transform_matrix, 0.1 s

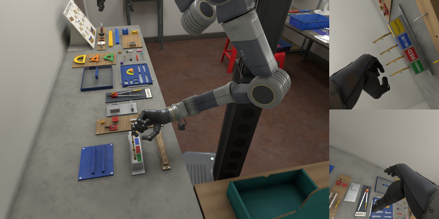R 427 -43 469, 0 0 -100, 100 0 0, 96, tips 15 -12 123, 21 106 124, 4 106 125, -13 107 122, -28 104 102. L 313 296 127, 41 89 -18, -91 41 -1, 5, tips 17 -33 106, 18 -62 107, 6 -44 74, -10 -40 66, -22 -40 58. Base. Camera 187 850 700, 5 -78 -62, -100 -7 0
right matrix: 0.000 1.000 -0.002 0.427 1.000 0.000 -0.002 -0.043 -0.002 -0.002 -1.000 0.469; gripper: 0.096; thumb: 0.015 -0.012 0.123; index: 0.021 0.106 0.124; middle: 0.004 0.106 0.125; ring: -0.013 0.107 0.122; little: -0.028 0.104 0.102
left matrix: -0.064 -0.910 0.409 0.313 -0.169 0.414 0.894 0.296 -0.984 -0.012 -0.180 0.127; gripper: 0.005; thumb: 0.017 -0.033 0.106; index: 0.018 -0.062 0.107; middle: 0.006 -0.044 0.074; ring: -0.010 -0.040 0.066; little: -0.022 -0.040 0.058
base: 0.000 0.000 0.000

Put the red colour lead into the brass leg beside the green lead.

left matrix: -0.075 -0.921 0.383 0.290 -0.199 0.390 0.899 0.263 -0.977 -0.009 -0.212 0.118; thumb: 0.018 -0.033 0.106; index: 0.018 -0.061 0.107; little: -0.022 -0.040 0.059
